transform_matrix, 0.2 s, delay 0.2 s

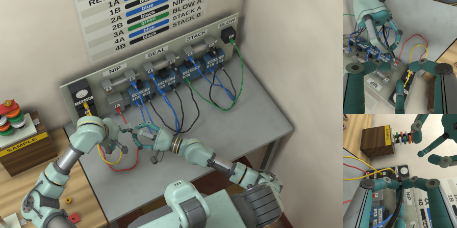R 554 -36 251, 70 71 3, 42 -45 79, 5, tips 0 -10 133, 11 6 133, -8 5 133. L 539 27 309, 30 -38 -88, -71 52 -47, 42, tips 0 29 133, 25 -14 132, -25 -15 133. Base. Camera -254 172 1761, 46 -21 -86, -42 -91 -1
right matrix: -0.578 0.422 0.699 0.554 0.537 -0.447 0.715 -0.036 0.614 0.788 0.031 0.251; gripper: 0.005; thumb: 0.000 -0.010 0.133; index: 0.011 0.006 0.133; middle: -0.008 0.005 0.133
left matrix: -0.633 -0.714 0.300 0.539 -0.766 0.520 -0.378 0.027 0.114 -0.469 -0.876 0.309; gripper: 0.042; thumb: 0.000 0.029 0.133; index: 0.025 -0.014 0.132; middle: -0.025 -0.015 0.133
base: 0.000 0.000 0.000

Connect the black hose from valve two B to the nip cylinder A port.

right matrix: -0.547 0.280 0.789 0.626 0.518 -0.628 0.581 -0.038 0.658 0.726 0.198 0.257; gripper: 0.006; thumb: 0.000 0.006 0.120; index: -0.011 -0.007 0.113; middle: 0.013 -0.007 0.113
left matrix: -0.682 -0.614 0.398 0.500 -0.730 0.533 -0.428 0.098 0.051 -0.582 -0.811 0.301; middle: -0.025 -0.015 0.132
